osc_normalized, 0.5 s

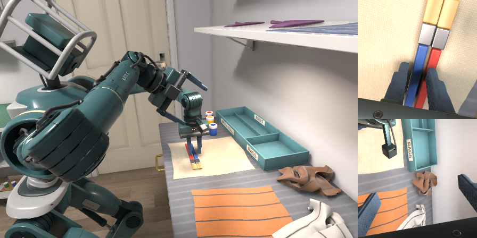R 452 -138 271, 74 20 -64, 62 16 77, 110. L 478 6 24, 0 -1 -100, -100 -1 0, 26. Base. Camera 345 -774 498, 9 92 -39, 99 -13 -7

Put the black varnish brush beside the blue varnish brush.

[0.000, 0.000, 0.000, 0.000, 0.000, 0.000, -1.00, 0.019, 0.129, 0.180, 0.000, 0.000, 0.000, 0.34, 0.000, 0.000, 0.000]
